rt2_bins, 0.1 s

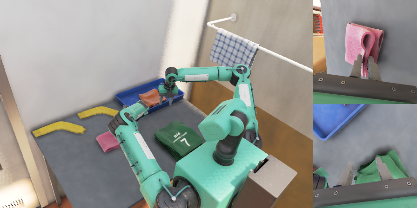R 616 -261 188, 9 -1 -100, -50 -87 -4, 50. L 676 40 42, 9 69 -72, -10 -71 -70, 14. Base. Camera -193 639 1100, 56 -57 -61, -66 -75 9

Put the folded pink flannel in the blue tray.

0 128 128 128 128 128 128 138 127 123 132 128 128 128 222 128 128 128
